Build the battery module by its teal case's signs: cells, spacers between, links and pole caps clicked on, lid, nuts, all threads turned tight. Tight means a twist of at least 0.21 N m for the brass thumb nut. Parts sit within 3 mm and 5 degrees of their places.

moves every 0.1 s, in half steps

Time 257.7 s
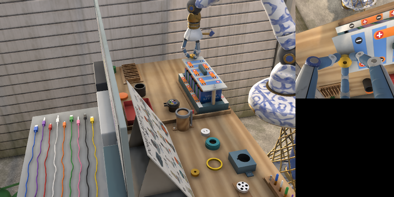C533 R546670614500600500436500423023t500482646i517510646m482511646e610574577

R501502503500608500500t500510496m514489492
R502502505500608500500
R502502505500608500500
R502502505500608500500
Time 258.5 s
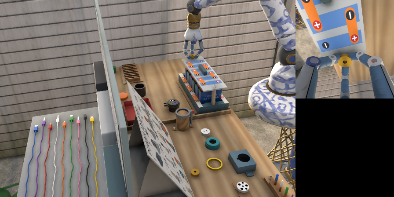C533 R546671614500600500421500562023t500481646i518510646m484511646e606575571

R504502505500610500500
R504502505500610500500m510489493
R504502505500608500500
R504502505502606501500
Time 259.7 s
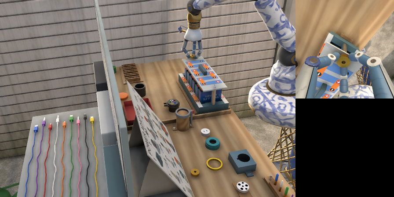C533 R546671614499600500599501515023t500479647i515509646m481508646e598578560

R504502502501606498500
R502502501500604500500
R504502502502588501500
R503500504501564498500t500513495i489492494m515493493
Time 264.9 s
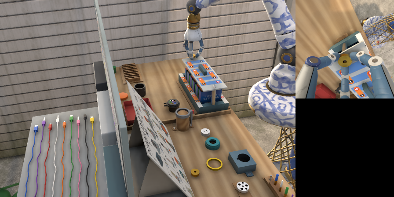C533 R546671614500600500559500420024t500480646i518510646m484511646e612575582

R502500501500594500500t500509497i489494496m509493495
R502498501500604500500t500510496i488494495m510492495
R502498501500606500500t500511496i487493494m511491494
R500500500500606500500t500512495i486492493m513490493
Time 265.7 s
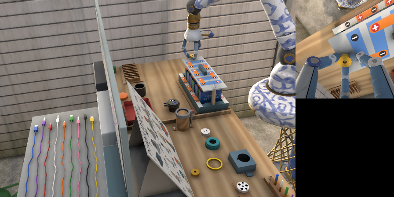C533 R546671614500600500422500437023t500481646i517511646m484510646e609574577

R502498501500606500500
R500500500500606500500
R500500500500606500500
R500498500500606500500
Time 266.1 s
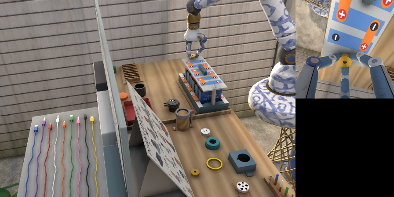C533 R546671614500600500400500509023t500481646i517511646m484511646e607575574

R502498501500606500500
R502498501500606500500
R502498501502606501500
R500500500502606501500
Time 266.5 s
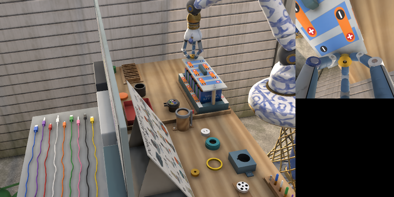C533 R546671614500600500435500576023t500481646i517511646m484511646e606575571

R500500500500606500500m512489493
R502498501500608500500
R502498501500606500500
R502498501502606501500
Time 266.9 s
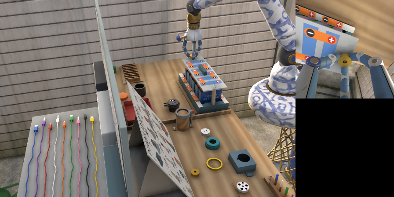C533 R546671614500600499507501600023t500481646i517511646m484510646e603576567

R502498501502606501500
R502498501502606501500
R502498501500606500500
R502498501500606500500
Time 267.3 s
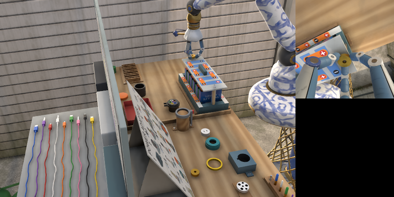C533 R546671613500600500575500566023t500480647i517510646m484510646e601577563

R502498501502606501500e481510472
R502498501502606501500
R502498501502606501500
R501498503500606500500
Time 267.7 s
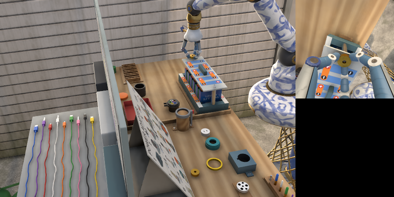C533 R546671613499600500600501496023t500480647i517510646m483509646e597579558

R501498503500604500500
R501498503500586500500
R502498501502562501500
R501498503502534501500
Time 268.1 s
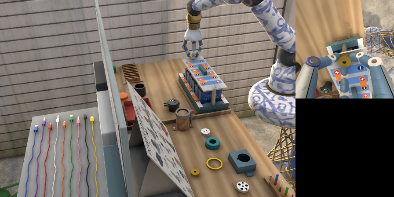C533 R546671613499600500583501444023t500480647i516511646m483509646e594581554

hold
R501498503501502498500
hold
hold
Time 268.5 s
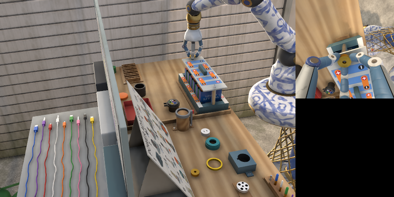C533 R546671613500600500581500441023t500480647i516511646m483509647e593582553

R501496503500496500500t499510496i491493495m510493495
R501496503500494500500t500503499i497498499m504498499
R502498501500488500500t500499500i501500500m499500500
R502498501500478500500t500499500i501501500m499500500
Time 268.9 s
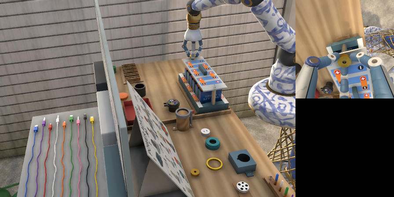C533 R546671613500600500584500446026t500479647i517512646m481510647e594581554

R502500501500458500500t500498500i502501500m499501500
R500500500500438500500t500498499m499502499
R500500500498416499500t500494499i505502500m496504499
R498500499498400499500t500494499i505502500m496504499
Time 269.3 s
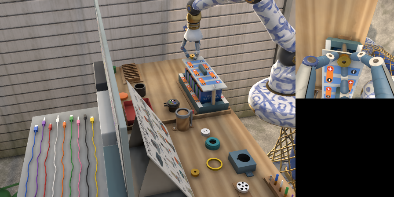C533 R546671614500600500600500494033t500475646i520513646m478512646e596580557

R498500499500392500500t500496500
R500500500500392500500i503500500m499501500
R500500500500392500500
R500500500500390500500
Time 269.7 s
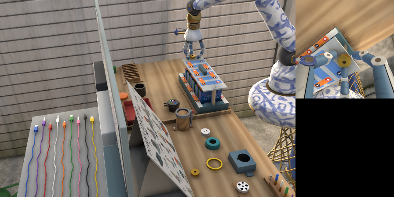C533 R546671614499600500574500567039t500472646i523514646m476514646e600577562

R500500500500390500500
R500498500498390499500
R500498500499390497500
R500500500500390500500
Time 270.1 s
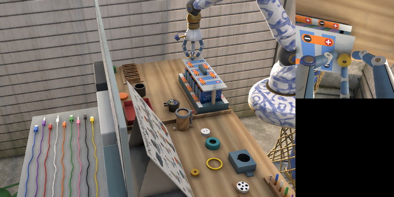C533 R546671614500600500503500600039t500472646i524513646m476514646e603576566

R500500500500392500500
R500500500500392500500
R500500500498390499500
R501500498498390499500
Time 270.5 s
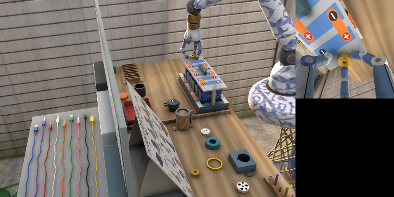C533 R546671614500600500431500572039t500472646i524513646m476514646e605575570

R500500500500390500500
R500500500500392500500
R500498500500390500500
R500498500500390500500
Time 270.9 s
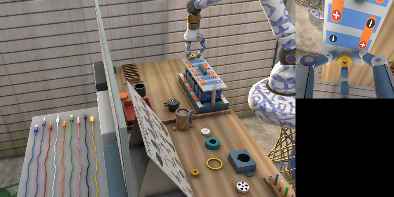C533 R546671614500600500400500500039t500472646i524513646m476514646e607575573

R500500500500392500500
R500500500500390500500
R498500499500390500500
R500500500500390500500
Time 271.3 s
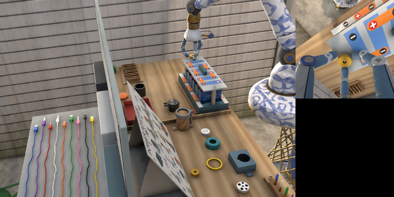C533 R546671614500600500430500428039t500472646i524513646m476514646e609574576

R500500500500392500500
R500500500500392500500
R501500498500390500500
R500500500500390500500
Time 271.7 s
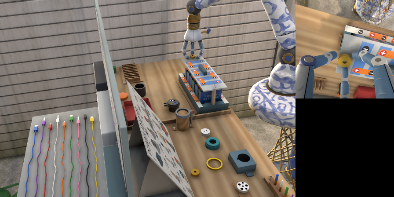C533 R546671614500600500502500400039t500472646i524513646m476514646e610574579

R500498500500390500500
R500498500500394500500t500502500i498499500m502499500
R500500500500408500500t500504500i496498500m504498500
R500500500500426500500t500504500
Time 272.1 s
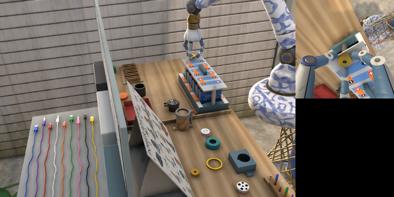C533 R546671614501600500568500426034t500475646i521512646m478513646e612575582

R500500500500458500500t500504500i496498500m504498500
Rt500504500i496498500m504498500
Rt500504500i496498500m504498500
Rt500504500i501500500m504498500
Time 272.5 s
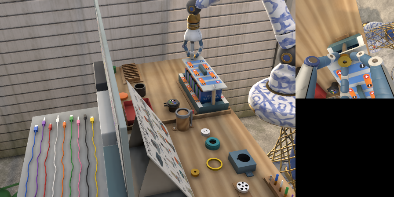C533 R546671614501600500576500435026t500479646i519511647m482511647e612575583

R498498499500504500500t500502500i501500500m499500500
R498500499500522500500t500504498i494496497m505497497
R500500500500546500500t500507497i487493495m509494495
R500500500500574500500t500506497i488494495
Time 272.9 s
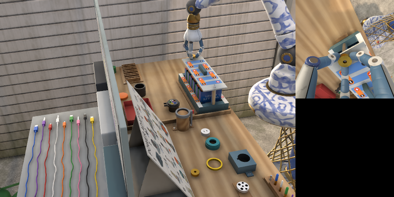C533 R546671614501600500559500419024t500480646i518510646m483511646e612575582

R500498500502596501500t500507497i488495495m509494496
R500498500502606501500t500508497i488494495m509493496
R500500500500606500500t500509496i486494494m511493495
R500500500500606500500t500510496i485493493m512492494
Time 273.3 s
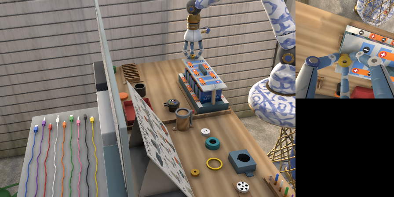C533 R546671614500600500497500400023t500480646i518510646m484510646e611574579

R500498500500608500500t500511495i485493492m513492493
R502498501500610500500
R502500501500608500500
R500500500500608500500
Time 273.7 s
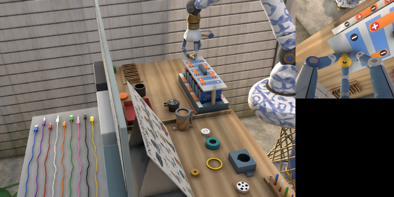C533 R546671614500600500421500439023t500480646i517510646m484510646e609575576

R500498500500608500500
R500498500500608500500
R500498500500606500500
R500498500500608500500
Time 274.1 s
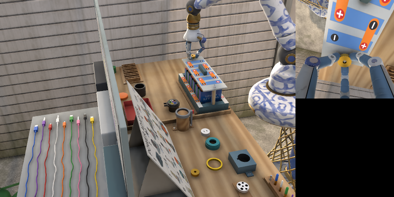C533 R546671614500600500401500513023t500480646i517510646m484510646e607575573

R501498498500608500500
R501498498500608500500
R500498500500608500500
R500498500502608501500
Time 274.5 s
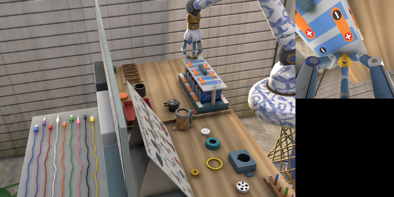C533 R546671614500600499439501579023t500480646i517510646m483510646e605575570

R500498500502608501500
R500498500500608500500
R500498500500608500500
R500498500502608501500
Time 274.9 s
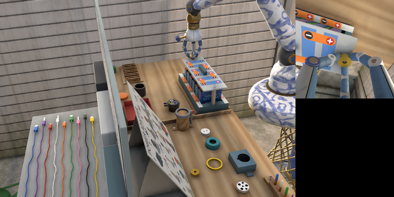C533 R546671614500600500514500599023t500480646i517510646m483510646e603576567

R500498500502608501500
R500498500502606501500
R500498500502608501500
R500498500502608501500
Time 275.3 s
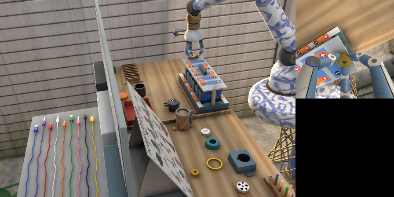C533 R546671613500600500580500560023t500480646i517510646m483510646e600577563

R502498501501608503500
R501498503501608503500i486492493m513491493
R501498503500606500500
R499498502500608500500
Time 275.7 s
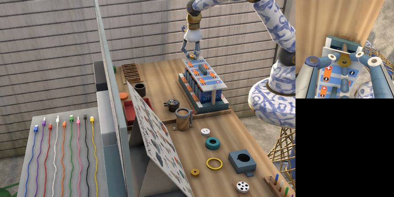C533 R546672613500600500599500486023t500480646i517510646m483510646e597579558

R499498502502606501500
R502498501502586501500
R501498503500562500500
R501498503500534500500
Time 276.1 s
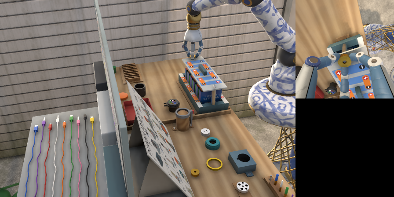C533 R546672613500600500576500436023t500480646i517510646m483510646e594581554

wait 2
Ri487491493
Rt500508497i490493495m511493495
R501496503t500503499i497498499m504498499
R501496503501494498500t500499500i500501500m499500500
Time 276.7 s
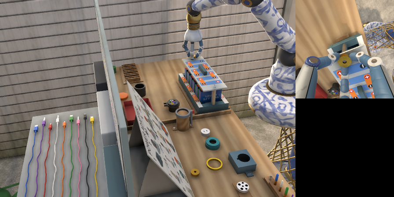C533 R546671613500600500575500434024t500480646i517511647m482510647e593582553

R501498503501486498500t500499500i501501500m499501500
R502500501500478500500t500498499i501501499m499501499
R500500500500460500500t500497499i502500499m499501499
R500500500498438499500t500495500i505502500m496502500
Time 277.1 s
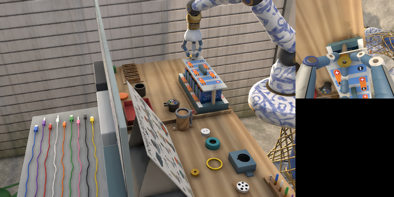C533 R546671614500600501588500452029t500477645i519512646m480511646e594581554

R500500500498414499500m496502500
R498500499500398500500t500497501i504502501
R498500499500390500500m498501500
R500500500500388500500t500499500
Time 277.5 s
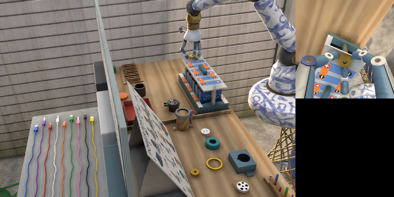C533 R545671613500600500597500524037t500474646i523514647m477513646e598578559

R500500500498388499500t500499500i501500500
R501500498498388499500
R500500500500388500500
R500500500500388500500
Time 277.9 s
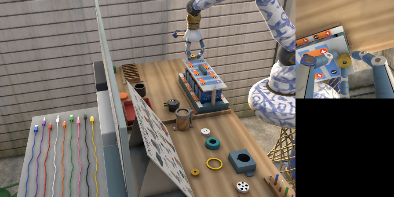C533 R546671613499600500549500587038t500473646i523514647m476513646e601577564

R500498500500388500500
R500500500498388499500
R500500500498390499500
R500500500500388500500
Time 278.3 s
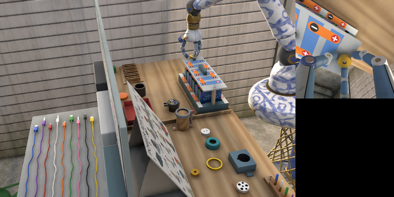C533 R546671613500600500470500595038t500473646i524514647m476513646e604576568

R500498500500390500500
R500498500500390500500
R500500500500388500500
R500500500500388500500
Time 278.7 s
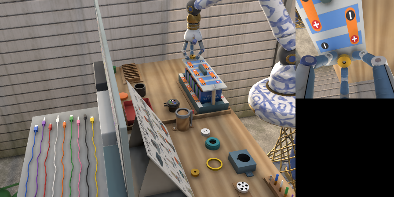C533 R546671613500600500410500543038t500473646i524514647m476513646e606575572

R500500500501390498500
R500500500501390498500
R500500500498390499500
R500498500498388499500
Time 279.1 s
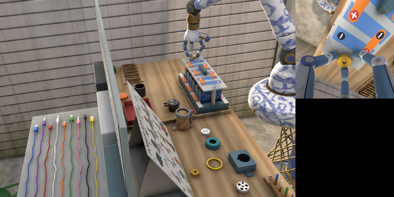C533 R546671614500600500406500465038t500473646i524514647m476513646e608575575

R500500500500388500500
R500500500500390500500
R500500500500388500500
R500500500500388500500
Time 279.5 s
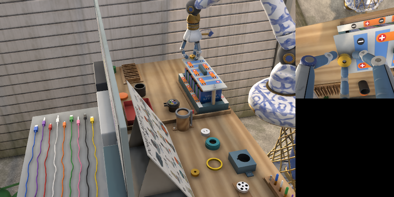C533 R546671614500600500461500408038t500473646i524514647m476513646e609575578

R500498500500388500500
R501498498500388500500
R500500500500390500500
R500500500500392500500t500502500i497498500m502499500
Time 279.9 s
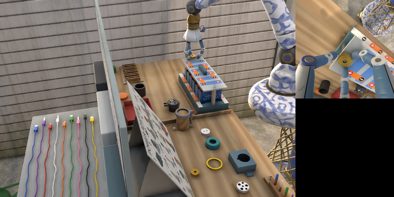C533 R546671613500600501541500409038t500473646i524514647m476513646e611575581

R500500500500406500500t500504500i495497500m504498500
R500500500500426500500t500504500
R498500499499458502500t500504500i495497500m504498500
Rt500504500i495497500m504498500
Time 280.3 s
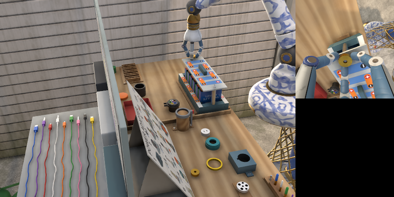C533 R546671614500600500576500435029t500477646i519512647m480511646e613575583

R500500500500498500500t500504500i500499499m504498500
Rt500504500i500499499m504498500
R500500500500504500500t500499500m504498500
R500500500500522500500t500502499i493495498m503498499
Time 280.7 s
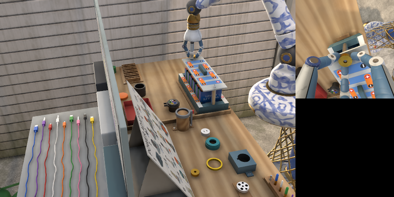C533 R546671613500600500574500433026t500479647i520512647m483510647e613575583

R500500500500546500500t500507497i488492495m508495495
R500500500500574500500t500509496i486492494m509494494
R500500500500596500500i487494495
R500500500500606500500t500509496i487494494m509493495
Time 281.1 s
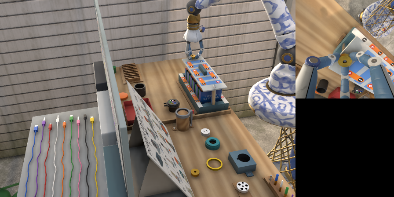C533 R546672613500600500526500403023t500480646i518510647m484510646e611575581

R500498500500608500500t500510496i486493493m511492494
R500498500500608500500t500511495i485492492m512491493
R500500500500606500500t500512495m513491493
R500500500500608500500
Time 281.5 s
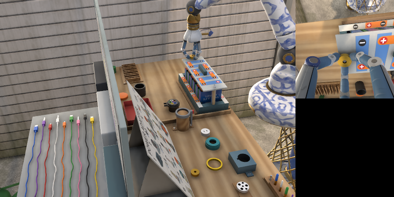C533 R546672614500600500450500413023t500480646i517510646m484509646e610575578

R500498500500608500500
R501498498500608500500
R501498498500608500500
R501500498500608500500
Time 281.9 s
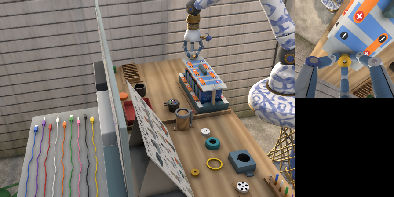C533 R546672614500600500403500475023t500480646i516511646m483509646e608575575

R501500498500608500500
R501498498499608502500i487491494
R501498498499608502500
R499498497500606500500
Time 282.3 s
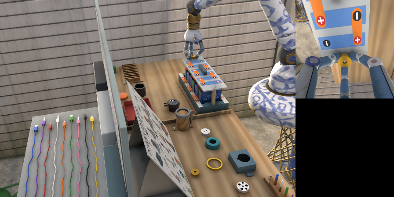C533 R546672614500600500414500551023t500480646i516511647m483509646e606575572

R499500497500608500500
R498500499500608500500
R498500499500608500500
R498500499502608501500
